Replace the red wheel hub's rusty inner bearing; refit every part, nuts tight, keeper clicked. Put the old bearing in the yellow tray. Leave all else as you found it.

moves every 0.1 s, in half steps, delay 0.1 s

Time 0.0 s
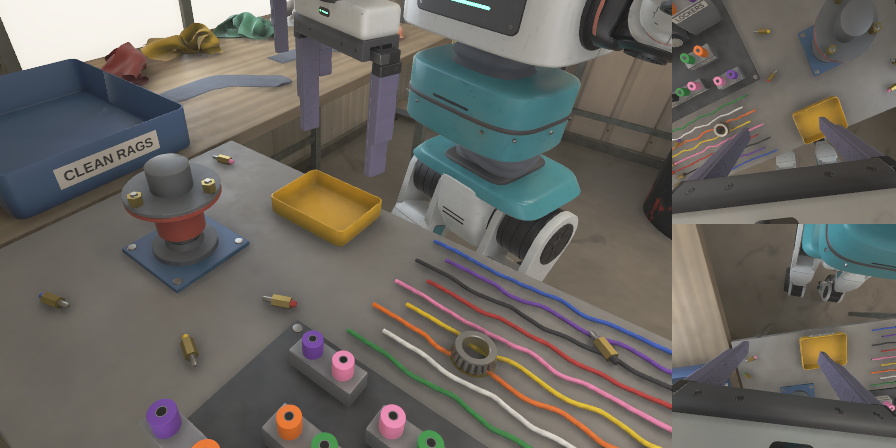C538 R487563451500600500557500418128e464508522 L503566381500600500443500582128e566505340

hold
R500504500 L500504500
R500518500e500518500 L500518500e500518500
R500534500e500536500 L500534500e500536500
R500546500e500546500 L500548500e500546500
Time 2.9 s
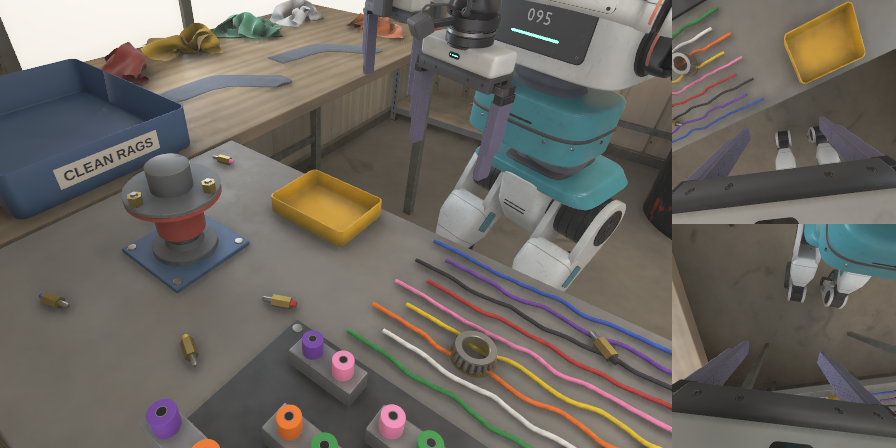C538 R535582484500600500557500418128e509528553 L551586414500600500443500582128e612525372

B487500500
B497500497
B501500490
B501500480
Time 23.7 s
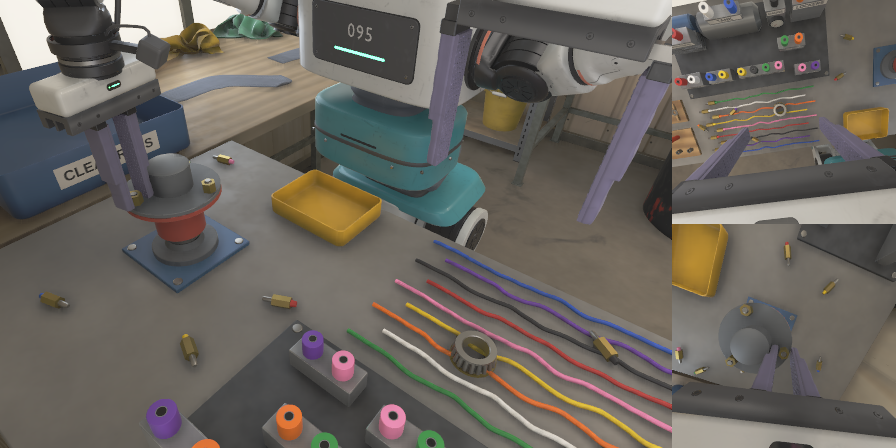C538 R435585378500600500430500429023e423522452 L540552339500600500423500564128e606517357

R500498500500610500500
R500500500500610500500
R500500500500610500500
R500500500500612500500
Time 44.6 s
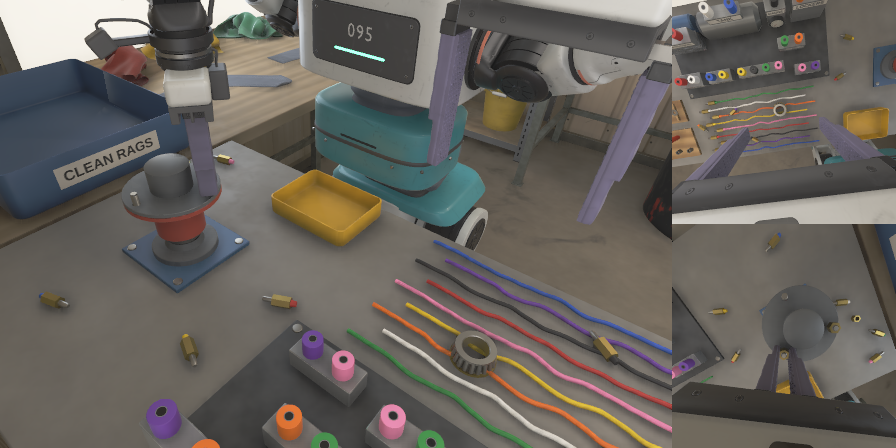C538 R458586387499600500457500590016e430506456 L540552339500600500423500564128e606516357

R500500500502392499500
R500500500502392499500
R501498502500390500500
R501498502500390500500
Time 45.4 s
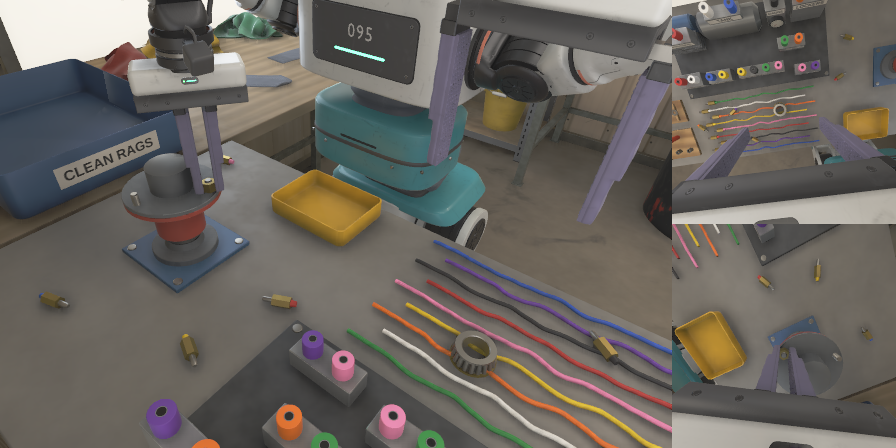C538 R458586387500600500413500451016e424517454 L540552339500600500423500564128e606516357

R498498501500390500500
R498498501500390500500e494516496
R498498501500392500500
R497498499500392500500
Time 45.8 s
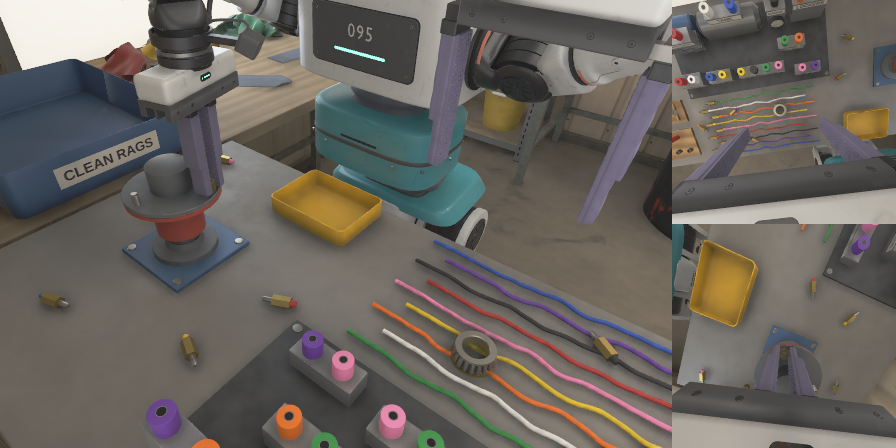C538 R458586387500600500487500401016e422521453 L540552339500600500423500564128e606516357

R497498499501390502500
R497498499501390502500
R498498501502392499500e498514494
R498498501501392502500
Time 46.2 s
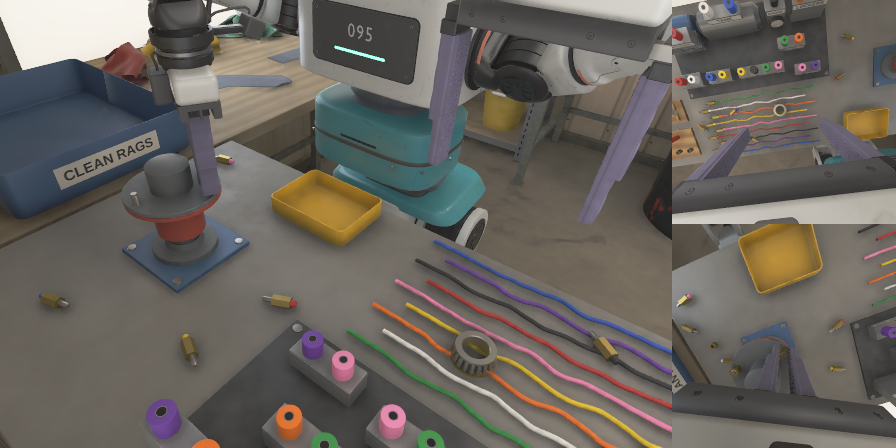C538 R458586387500600500556500417016e421526452 L540552339500600500423500564128e606516357

R500500500501390502500
R499498498501390502500
R499498498500394500500
R499498498500408500500e499506498
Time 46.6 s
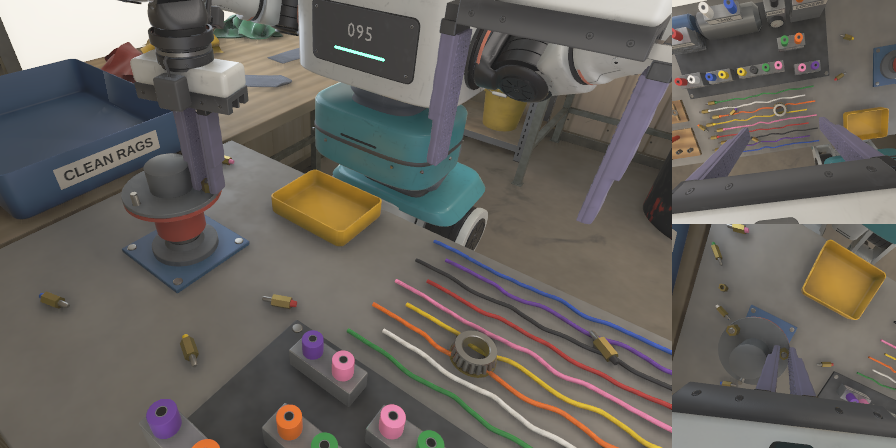C538 R458586387500600500600500492016e420530451 L540552339500600500423500564128e606516357

R500498500501430502510
R500498500501460502507
hold
R500500500
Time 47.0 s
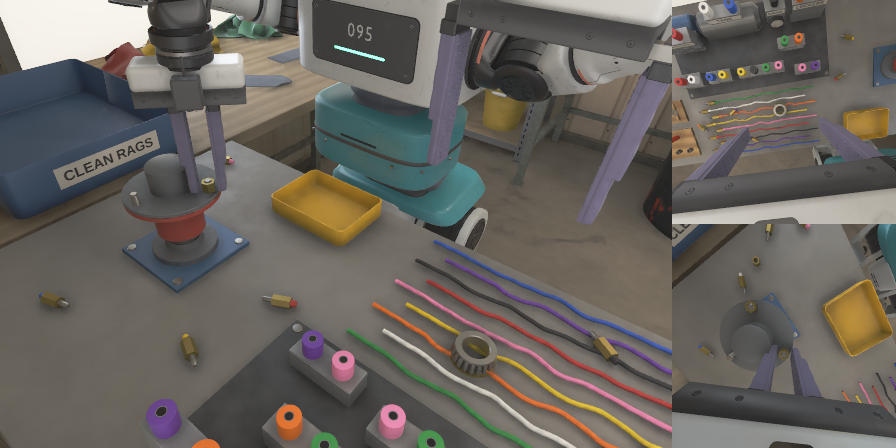C538 R458586387499600500598501518026e420530451 L540552339500600500423500564128e606516357

R500500500500506500500
R500502500500536500500
R500500500500570500500
R500500500500592500500
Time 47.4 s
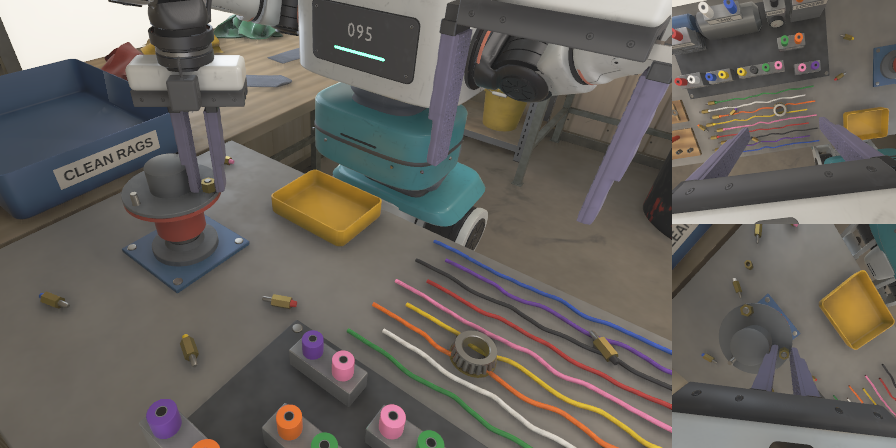C538 R458586387499600500600501491023e420529451 L540552339500600500423500564128e606516357

R500500500500604500500
R500500500500610500500e503480507
R500500500500612500500
R500500500499612498500
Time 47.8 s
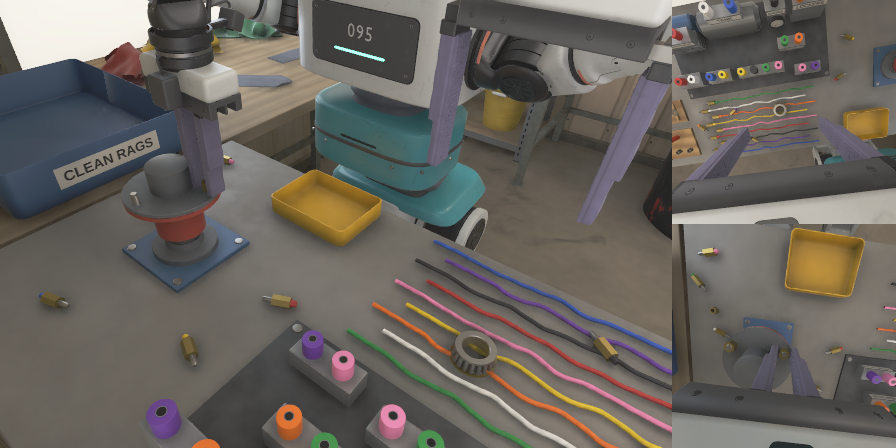C538 R458586387499600500562501422023e421526452 L540552339500600500423500564128e606517357

R501500502499610498500
R500500500498610501500
R500500500500612500500e507476506
R500500500500612500500
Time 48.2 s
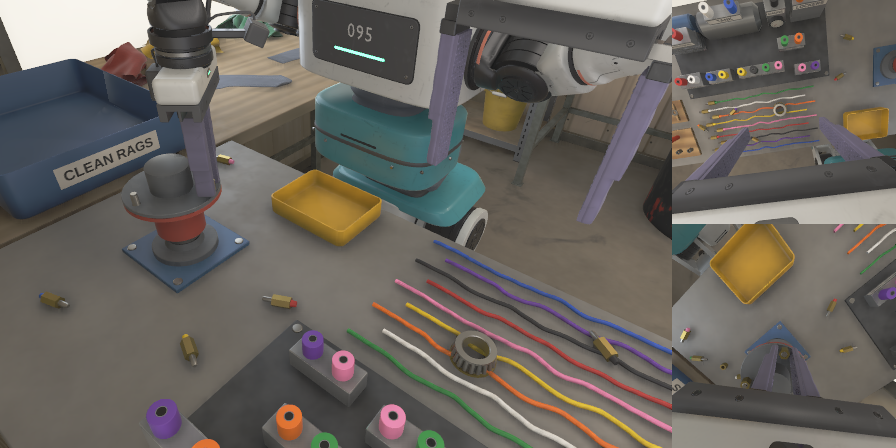C538 R458586387500600500473500404023e422522453 L540552339500600500423500564128e606516357

R500500500500610500500
R500500500500610500500
R500500500500612500500
R500498500498612501500e511472506
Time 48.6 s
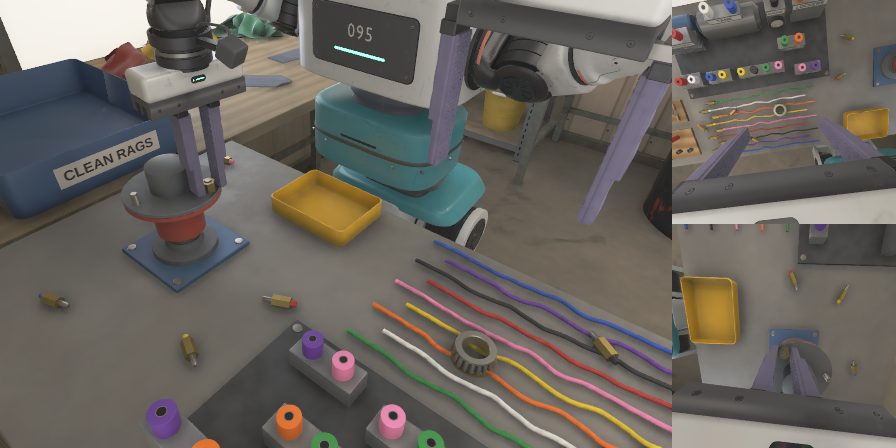C538 R458586387500600500410500456023e423518454 L540552339500600500423500564128e606516357

R500500500498610501500
R500500500500610500500
R500500500500610500500
R500500500500612500500e518470505
